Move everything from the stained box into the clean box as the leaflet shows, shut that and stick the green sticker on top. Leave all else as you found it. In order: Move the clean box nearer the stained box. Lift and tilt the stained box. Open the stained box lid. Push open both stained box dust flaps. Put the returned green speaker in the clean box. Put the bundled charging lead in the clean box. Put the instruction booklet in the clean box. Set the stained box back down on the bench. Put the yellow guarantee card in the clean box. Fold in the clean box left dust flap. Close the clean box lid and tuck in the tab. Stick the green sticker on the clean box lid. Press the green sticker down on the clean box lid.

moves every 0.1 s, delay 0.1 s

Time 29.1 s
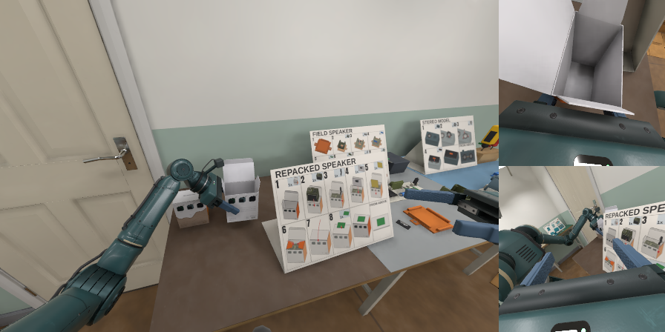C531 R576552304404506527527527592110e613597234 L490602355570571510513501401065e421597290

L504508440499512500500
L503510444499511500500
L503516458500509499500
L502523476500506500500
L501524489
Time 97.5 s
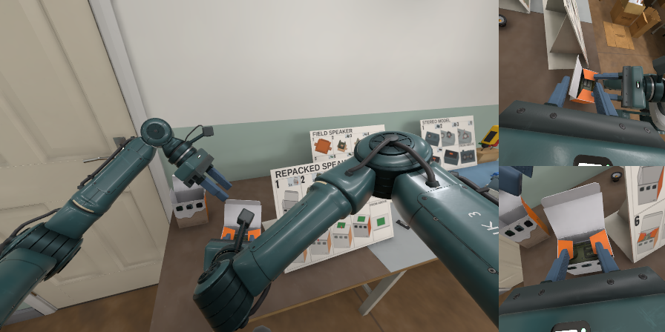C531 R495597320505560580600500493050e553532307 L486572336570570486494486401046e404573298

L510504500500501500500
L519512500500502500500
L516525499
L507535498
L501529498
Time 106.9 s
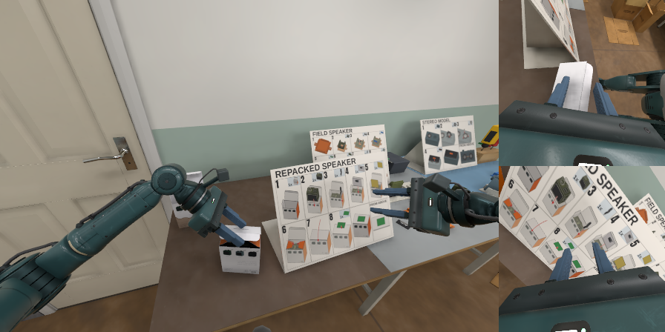C531 R584579335457555571533436569040e634546226 L496590319570570488492491401046e400584289

L500507505508500499500
L500505502513500499500
L499506502513500499500
L500506503510500499500
L500506503502500500500
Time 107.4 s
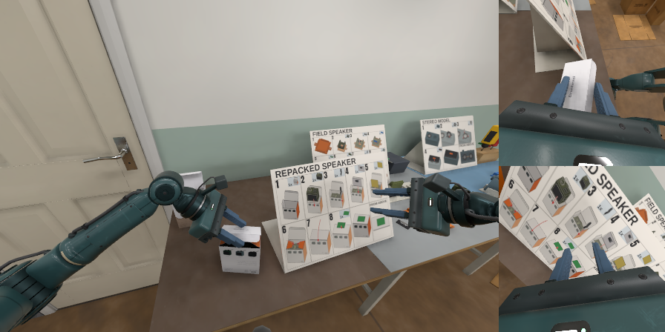C531 R584579335457555571533436569040e634546226 L496593321571570500492509401046e398585286

L500505502496500501500
L500504501493500501500
L500503500494500500500
L500502499495500500500
L500502498496500501500
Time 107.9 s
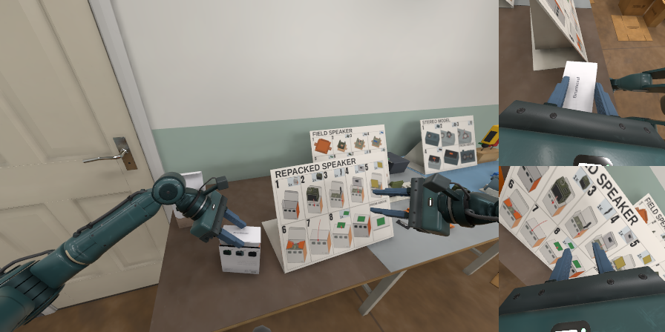C531 R584579335457555571533436569040e634546226 L496595321571570496492503400047e399586286

L500501492499500500500
L500501485503500500500
L499499481506500500500
L499499483506500500500
L499500490504500500500
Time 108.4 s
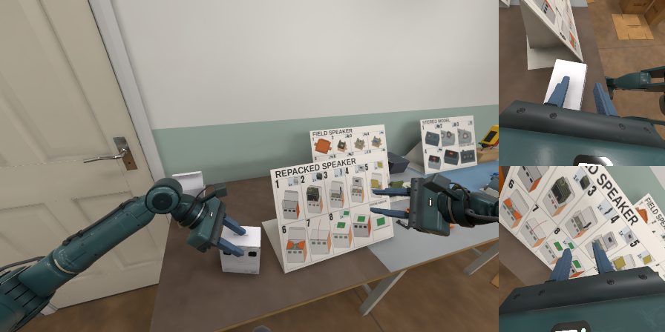C531 R584579335457555571533436569040e634546226 L496595315571571499492506401046e397586284

L499500496
hold
hold
L500501497
L500502494
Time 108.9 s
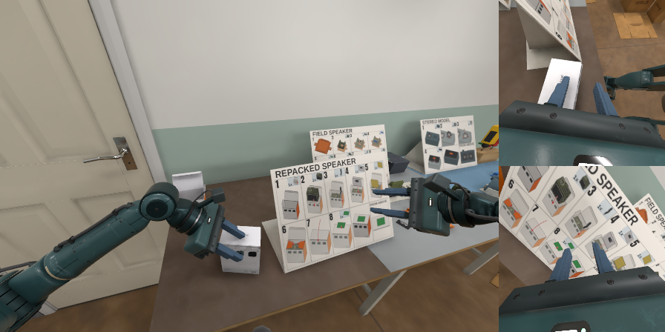C531 R584579335457555571533436569040e634546226 L495595313571571500492509401046e395586282

L500503494
L500503497
L500504500
L500504500
hold
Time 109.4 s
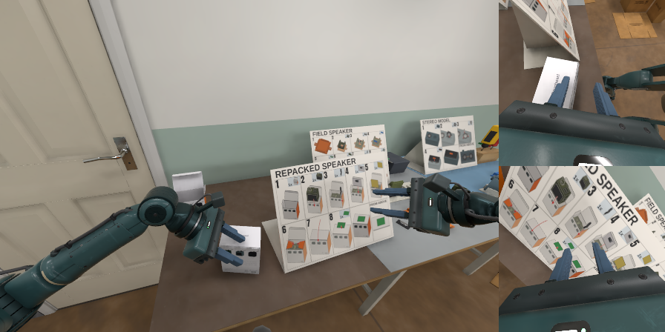C531 R584579335457555571533436569040e634546226 L495596311571570501492509401046e394587281

hold
hold
L500501500
L500499500
L500496500
R500499500 L500494500
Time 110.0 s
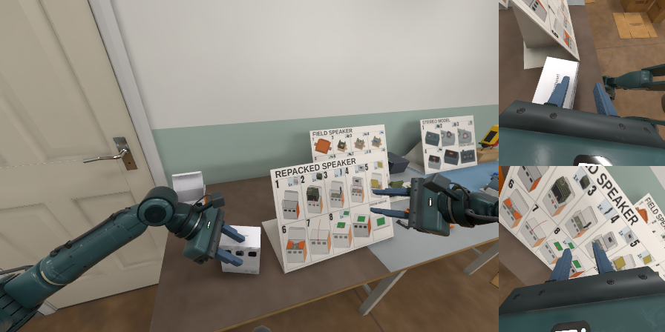C531 R584579335457555571533436569040e634546226 L495596311571571500492509401046e394587281

hold
L500498500
hold
hold
hold
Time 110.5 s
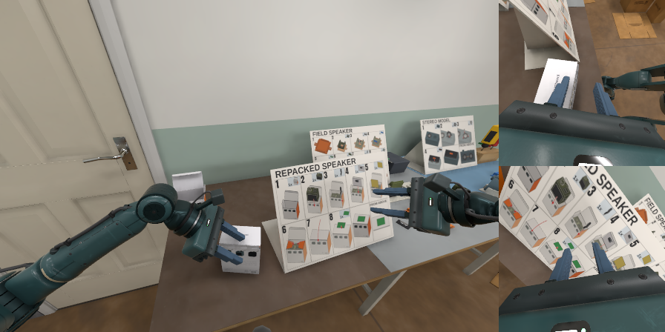C531 R584578335457555571533436569040e634546226 L495595311571571500492509401046e394586281

R498500500500501501500
R486500500498507503500 L500502499
R473498499495513506500 L500503499
R466496499494515507500 L499504499
R464497499494517508500 L499504499
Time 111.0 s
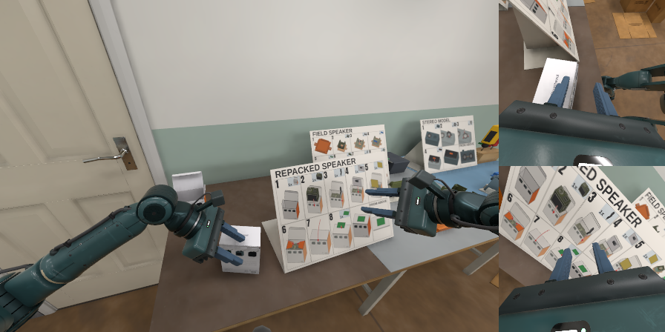C531 R576578335463556574544441568040e634545228 L495595311571571500492509401046e394586281

R463497499494518509500e497486535 L500503499e500501498
R459496498494519511500e493486544 L500503500e499500498
R455497497493521512500 L500503500
R452497495492523512500 L500504500
R451501492491523513500
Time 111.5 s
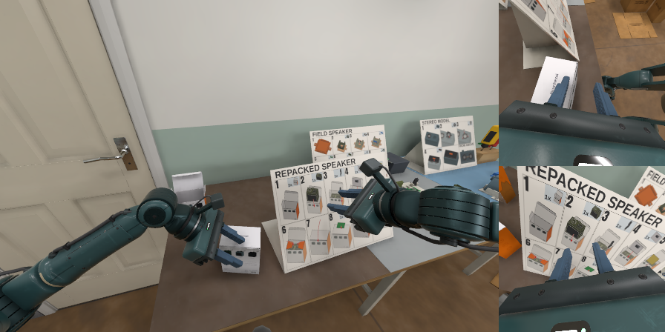C531 R554577334479561576574459553040e631536250 L495597311571570501492509401046e394587280

R453504488492523513500e458481568
R455507484492522512500e452484563
R458510480492521511500e449490556
R462514476492520510500
R467516472492518510500
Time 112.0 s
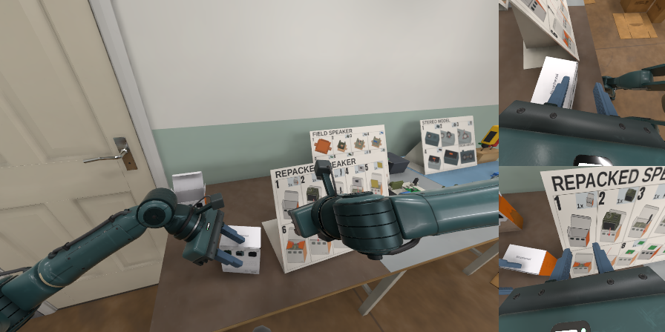C531 R531580326496570572596482522040e610527285 L495597311571570501492510401046e394587280

R470518470493516509500
R472520469494516508500
R473520469494515508500e452514524
R477517473494513507500e457504516
R487509486497507504500e475495507
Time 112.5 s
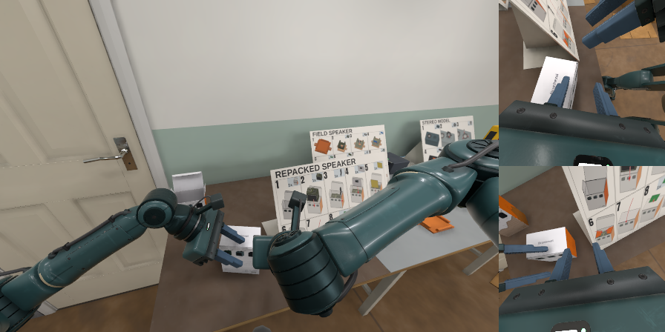C531 R515590309505577563600498495040e583533302 L495597311571570501492510401046e394587280

R496503495499503501500e490493502
R500501500e499495500
hold
hold
hold
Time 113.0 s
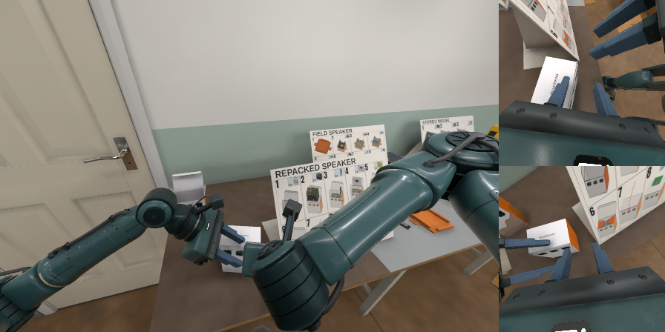C531 R513591307507579561599500490040e576531304 L495597311571570501492510401046e394587280

L500501500
L500499500
L500496501
L500493501
hold
L500498500
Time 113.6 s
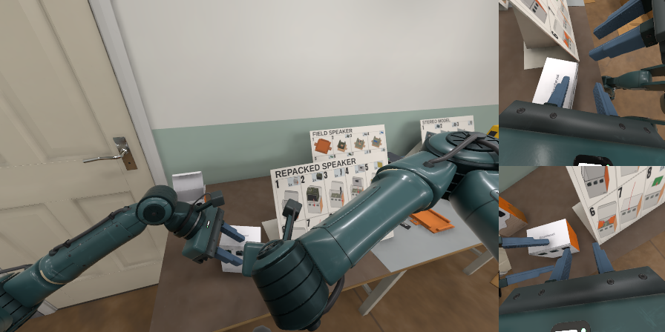C531 R513591307507579561599500490040e576531304 L495595311571571500492509401046e394586281

hold
hold
hold
R515489518503491496500
R530478535506483492500
R538474541508480490500
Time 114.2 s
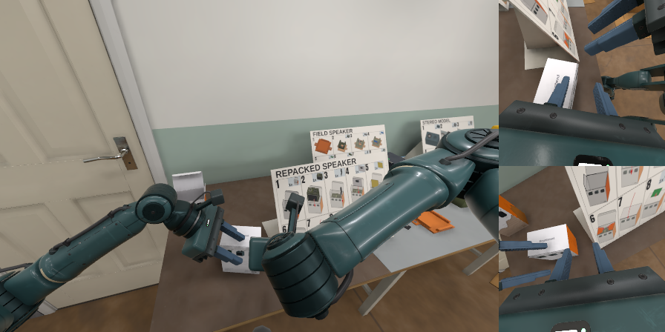C531 R518588312504577564600496498040e581529303 L495595311571571500492509401046e395586281

R537477538508480489500e559487462 L500498500
R540480534509479489500e560493453 L496490500499500500500
R546484530510477488500e561502443 L491480501498500500500
R551489523510475487500e558513434 L488477502497500500500
R551493516510475487500e551518428 L484478502498500500460
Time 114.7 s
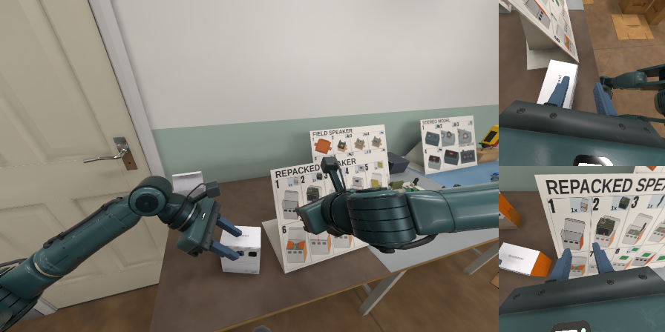C531 R539578330490567574590475535040e614524279 L493589311571571499492507401046e393584282

R552497511510475487500 L481481502499500500460
R551500507509476487500 L481484501500500500460
R546503504508479489500 L488491501500500500466
R540503503507482490500
R538503502506483490500
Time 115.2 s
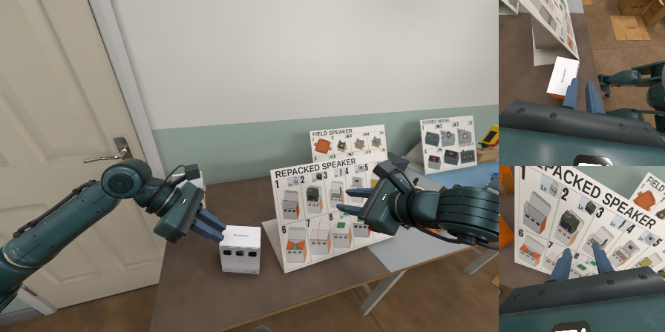C531 R565577335471558576562451561040e633537242 L485581312571571498492506400011e388578281

R536503502506483491500
R535503501506483492500 L500500500
R531503501506485492500
R520502500504490494500
R508501500
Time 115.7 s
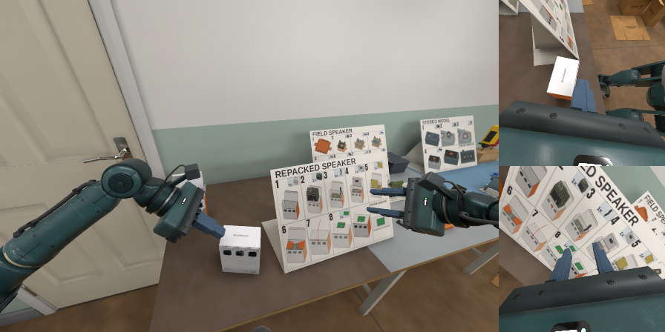C531 R583579336458555572535436569040e634545227 L485581312571571498492506400000e388578281

R502500500500498499500
hold
R500500500500500500500
hold
hold
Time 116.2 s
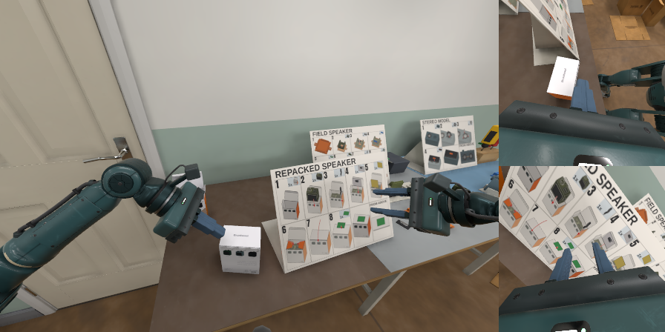C531 R584579335457555571533436569040e634546226 L485581312571571498492506400000e388578281

hold
B500499501
B500497501
B501495502
B501493502
B501491503
B500489504
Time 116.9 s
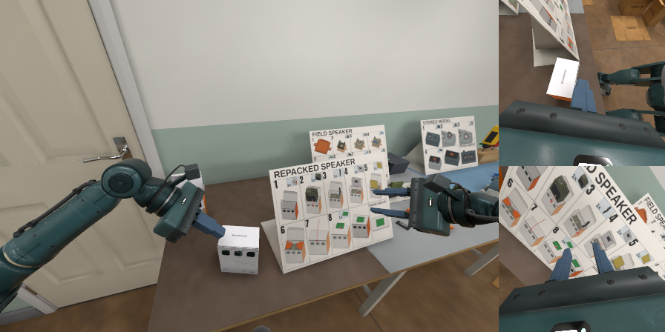C531 R584579335457555571533436569040e634546226 L485581312571571498492506400000e388578281

B500487505
B500485505
B501484505
B501482506
B501480507
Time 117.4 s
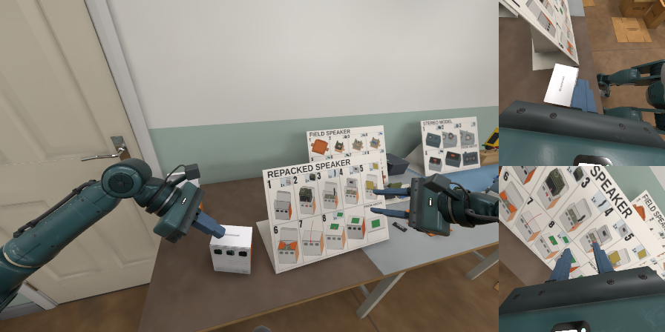C531 R584579335457555571533436569040e634546226 L485581312571571498492506400000e388578281

B501478508
B502477508
B502475509
B501473509
B501471510
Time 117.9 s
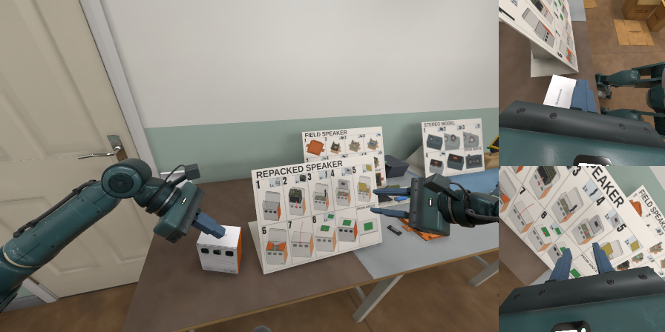C531 R584579335457555571533436569040e634546226 L485581312571571498492506400000e388578281

B501471510
B502469511
B502468511
B502467512
B502466512
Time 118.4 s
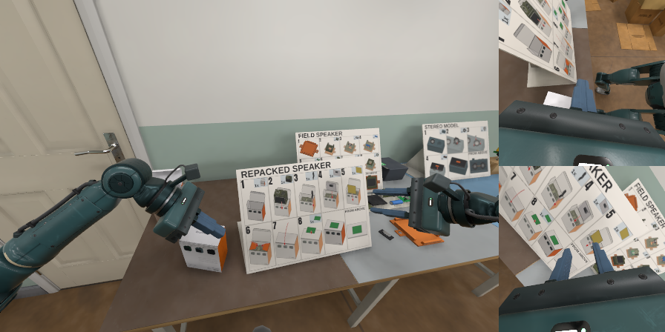C531 R584579335457555571533436569040e634546226 L485581312571571498492506400000e388578281

B502464512
B502463513
B502462513
B502462514
B502461514
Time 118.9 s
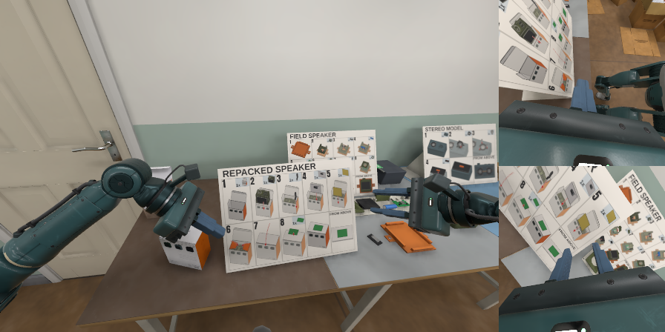C531 R584579335457555571533436569040e636546227 L485581312571571498492506400000e390578281

B502460514
B503460514
B503459514
B502459514
B502458514
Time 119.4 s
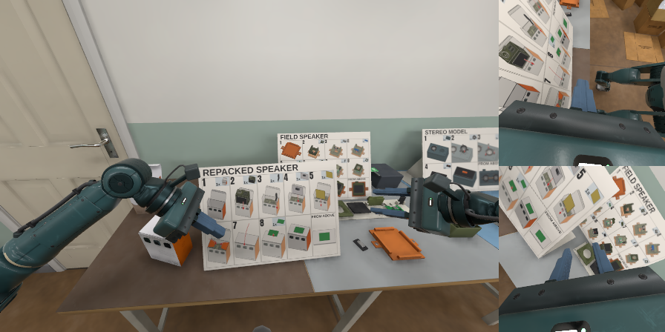C531 R584579335457555571533436569040e636546227 L485581312571571498492506400000e390578281

B502459514
B503458515
B503458515
B502459514
B502460514
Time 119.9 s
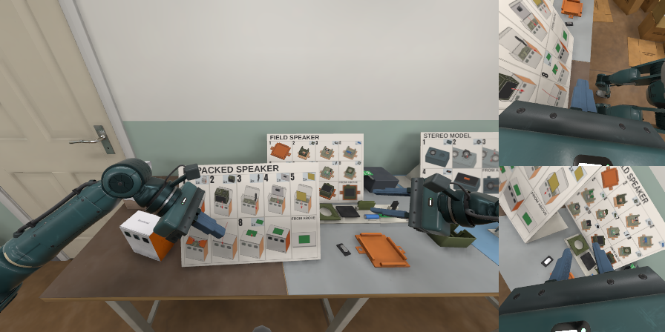C531 R584579335457555571533436569040e634546226 L485581312571571498492506400000e388578281

B502460514
B503459514
B502460514
B502461514
B502461514
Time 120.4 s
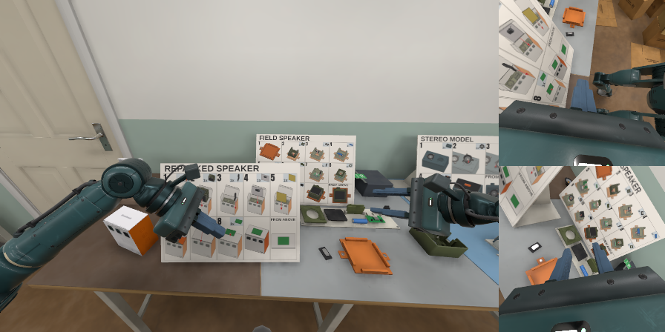C531 R584579335457555571533436569040e634546226 L485581312571571498492506400000e388578281

B502462513
B502463513
B502464512
B502465512
B502467512
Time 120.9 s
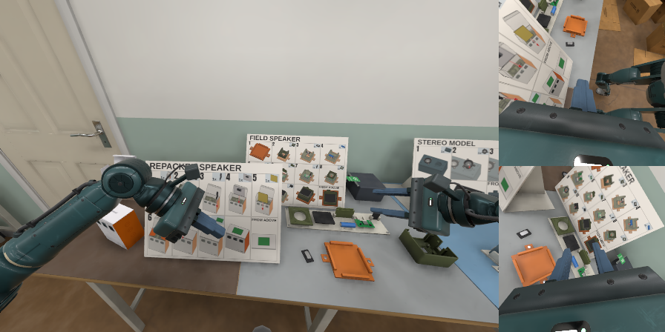C531 R584579335457555571533436569040e634546226 L485581312571571498492506400000e388578281

B502468512
R499500500 B502469511
B502470510
B501471509
B501472509
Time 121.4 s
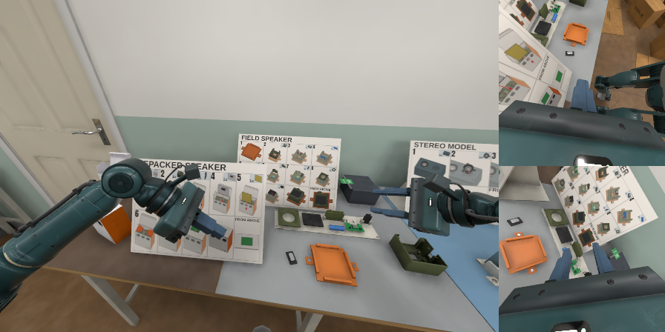C531 R584579335457555571533436569040e634546226 L485581312571571498492506400000e388578281

B501475509
B502477509
B501478508
B501479507
B501481506
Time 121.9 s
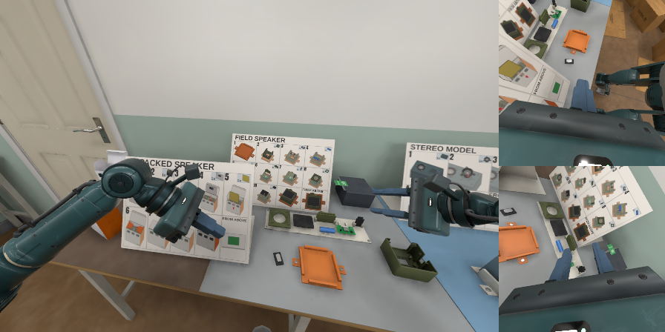C531 R584579335457555571533436569040e634546226 L485581312571571498492505400000e388578281

B501483506
B501485505
B501487505
B500489504
B500491503
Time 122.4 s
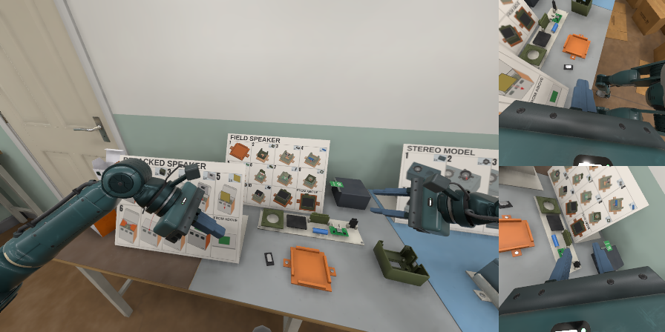C531 R584579335457555571533436569040e634546226 L485581312571571498492506400000e388578281

B500493502
B501495502
B500497501
hold
hold
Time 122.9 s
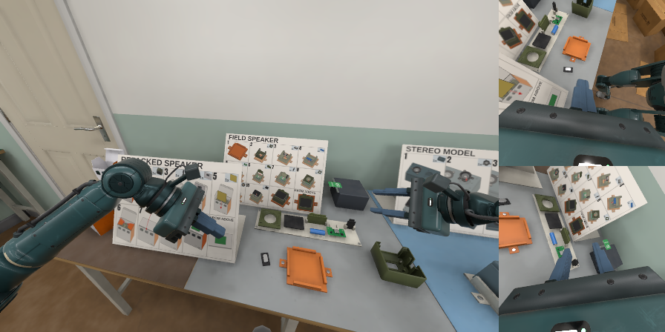C531 R584579335457555571533436569040e634546226 L485581312571571498492506400000e388578281

hold
hold
hold
R501507520500499500500
R501515540
R501520548500499500500
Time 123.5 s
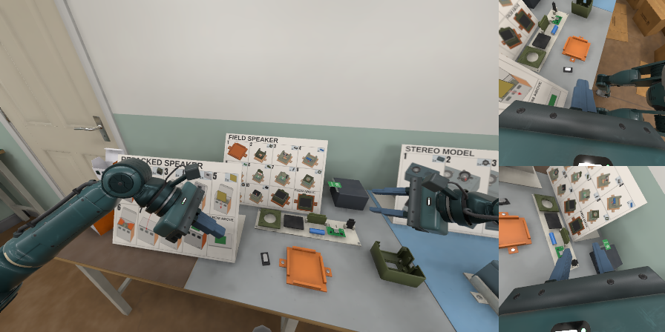C531 R584580339457555571532436569040e634544229 L485581312571571498492506400000e388579282

R502519548500499500500
R503518549500498500500
R503520553
R503521552500499501500
R503519550
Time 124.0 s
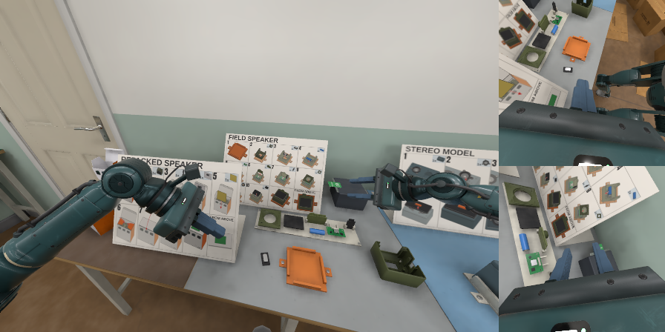C531 R586590365455556570530436571040e630539256 L485581312571571498492506400000e388578281

R504519549501499500500
R503519547
R502513530500499500500
R501505513
hold
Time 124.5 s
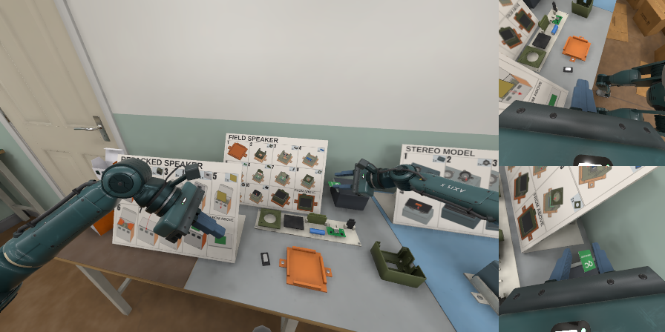C531 R587599388453555569529436571040e618550277 L485581312571571498492505400000e388578281

hold
hold
R498506502500501500474
R495512504
R494515504500500500500e494505506
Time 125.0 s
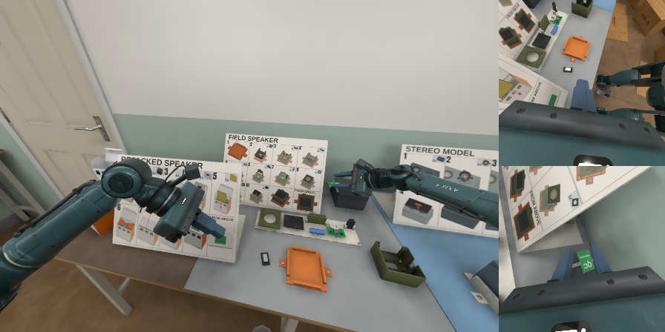C531 R587601389454555569529436571030e617551278 L485581312571571498492506400000e388578281

R495514503
R497514502
R498514501
R499508501
hold
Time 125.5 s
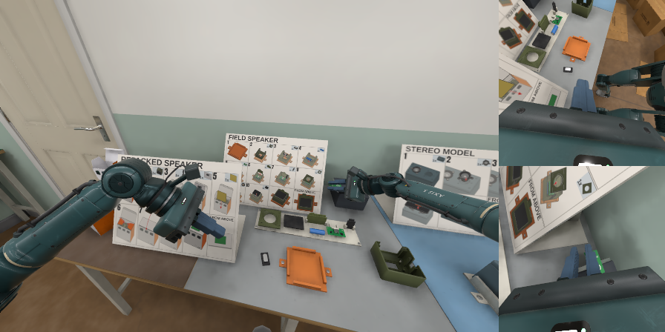C531 R585608390453555569529436571014e614555281 L485581312571571498492505400000e388578281

R500500500
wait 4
R500500499
hold
hold
hold
R501501504
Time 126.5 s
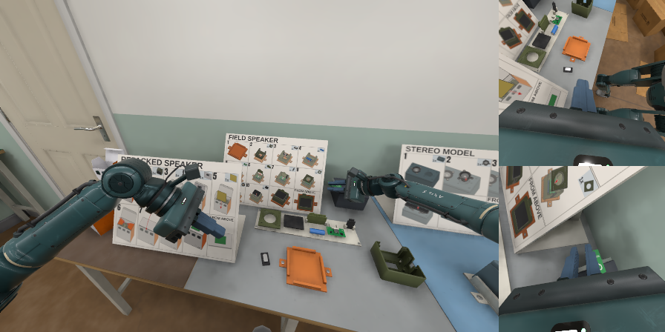C531 R585609390453555569529436571014e614555281 L485581312571571498492506400000e388578281

R502501508
R502502510
R503502509
R502502506
R501501502
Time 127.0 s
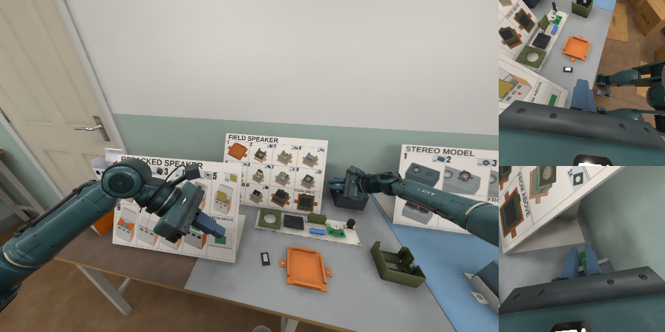C531 R586609394453555569529436571014e611557284 L485581312571571498492506400000e388578281

hold
R500499500500500500486
hold
hold
hold
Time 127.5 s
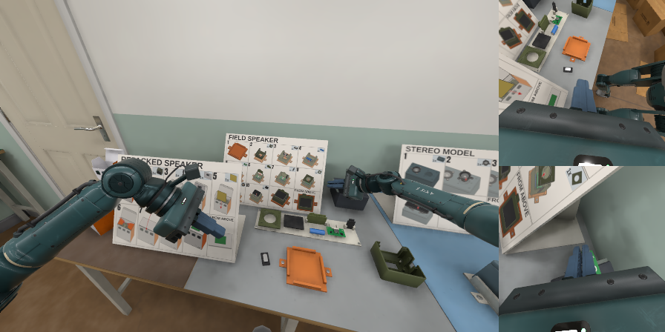C531 R586609395453555569529436571003e610557285 L485581312571571498492506400000e388578281

hold
R498501501
R496495501
R497485501
R499476500
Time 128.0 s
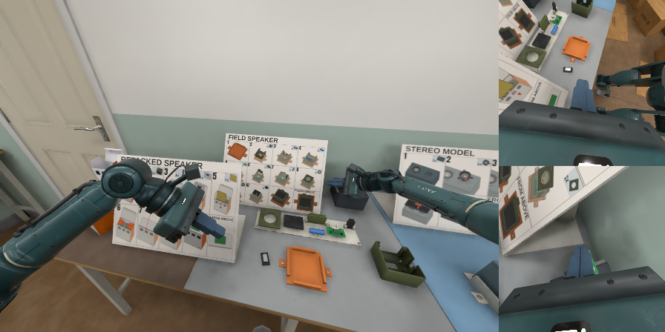C531 R585607395453555569529436571000e611556284 L485581312571571498492505400000e388578281

R503473499
R502476499
R501485500
R500494500
hold
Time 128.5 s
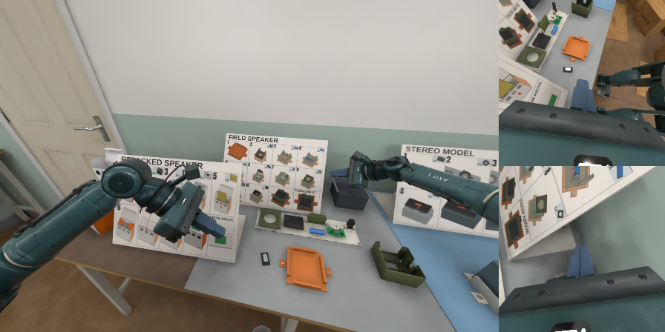C531 R586596395453555569529436571000e613549283 L485581312571571498492506400000e388578281

hold
R498492482504500503500
R495485463508500505500 L499500501500501500500
R490482454510500506500 L492498505500504501500
R481483456511500506500 L484496511499508503500
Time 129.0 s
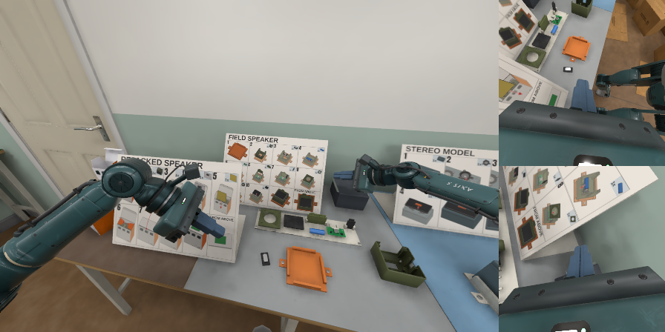C531 R584592385451548573532432566000e620549275 L484581313571571497491505401000e388578281

R468485461511501506500 L478496515499511503500
R458487465511501505500 L478496515499512503500
R452489469509501504500 L478496515499511503500
R451491473506502502500e498474505 L478496515499511503500e503496507
R449492474504502501500 L478496515499511503500e505492511
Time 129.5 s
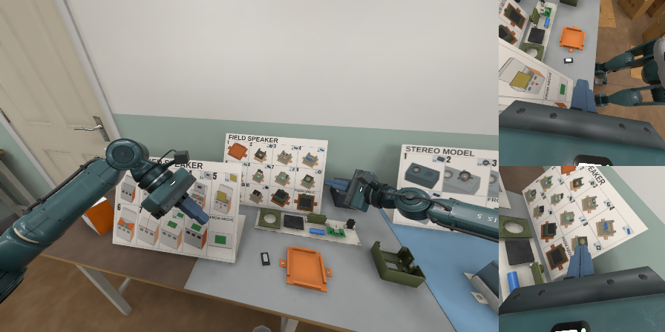C531 R565585365450529581540424552000e628545259 L473579320565574483471503404000e389575285

R448495472503502500500 L478495515499511504500
R447494471502502499500 L485497510500508503500
R447493471500503497500e481484529 L494499504
R448494472498503497500e478485532 L499500500
R449495472497502497500e471485536
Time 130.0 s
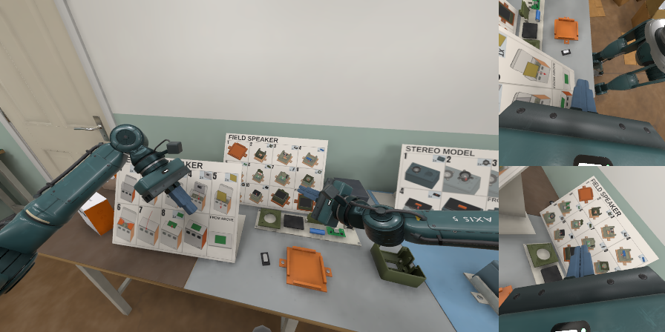C531 R537582351455529585540422548000e623534270 L466578325559577474459500409000e391572289

R450495473498502496500
R447495471498502496500
R446495470498503496500
R446494470498503496500
R447494470499503497500
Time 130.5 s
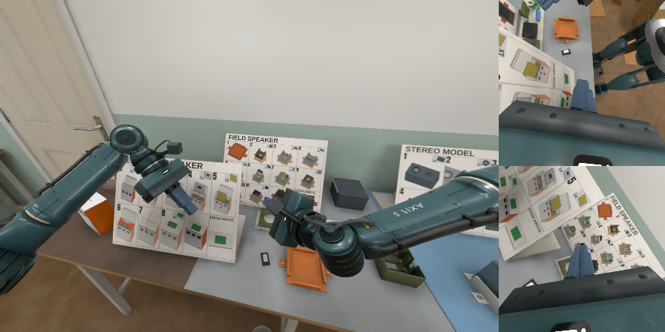C531 R510579335461535585536421549000e601527291 L466578325558577474459500409000e391572289

R449495472499502497500
R464496480499501497500
R484498491
hold
hold
